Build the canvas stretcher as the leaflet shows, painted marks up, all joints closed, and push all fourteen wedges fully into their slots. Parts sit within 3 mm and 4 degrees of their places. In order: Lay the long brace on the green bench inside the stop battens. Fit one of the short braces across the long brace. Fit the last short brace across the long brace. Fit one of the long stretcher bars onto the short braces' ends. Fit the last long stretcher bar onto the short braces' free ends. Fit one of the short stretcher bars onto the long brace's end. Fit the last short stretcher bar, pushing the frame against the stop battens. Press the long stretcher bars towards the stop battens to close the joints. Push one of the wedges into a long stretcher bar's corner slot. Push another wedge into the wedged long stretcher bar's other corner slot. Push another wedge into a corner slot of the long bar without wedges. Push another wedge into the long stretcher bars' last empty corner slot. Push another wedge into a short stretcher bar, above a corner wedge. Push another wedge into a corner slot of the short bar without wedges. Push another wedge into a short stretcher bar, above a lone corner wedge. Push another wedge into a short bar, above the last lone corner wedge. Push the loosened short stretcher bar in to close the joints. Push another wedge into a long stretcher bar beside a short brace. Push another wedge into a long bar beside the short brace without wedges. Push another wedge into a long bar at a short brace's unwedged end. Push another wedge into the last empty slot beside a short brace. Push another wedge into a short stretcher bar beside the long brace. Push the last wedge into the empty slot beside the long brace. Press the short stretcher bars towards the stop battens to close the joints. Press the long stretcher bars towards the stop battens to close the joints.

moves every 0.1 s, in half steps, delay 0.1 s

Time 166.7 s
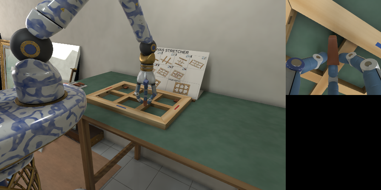C522 R510584440500600498418501557017t500480648i515510647m490505647e469458412

R563526477501512498500
R541544485500508500500
R517552494
R503536502
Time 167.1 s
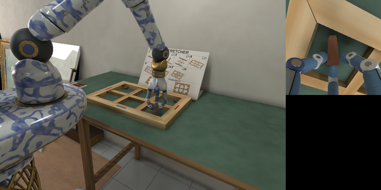C522 R519591436499600498422501562017t500480648i515510647m490505647e475464411

R499514502499500497500
R499502502
hold
hold
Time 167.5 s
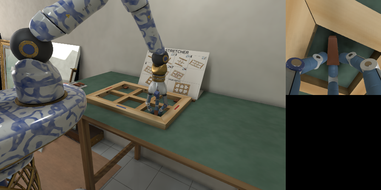C522 R520594436500600498422502562017t500480648i515510647m490505647e477467412

hold
hold
R498498503
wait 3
R503508499501502498500
